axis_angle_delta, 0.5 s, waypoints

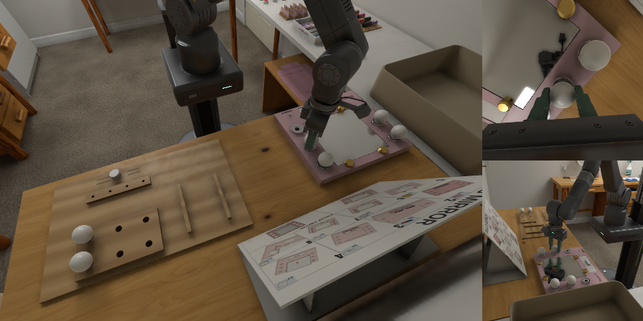R 526 193 60, 0 0 -100, 67 -74 0, 38. Base. Camera 858 -136 553, -56 19 -81, 36 93 -3

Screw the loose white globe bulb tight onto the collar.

position: 0.0 0.1 0.0; rotation: -0.01 0.01 1.00 7.5; gripper: 5.3
base: 0.0 0.0 0.0
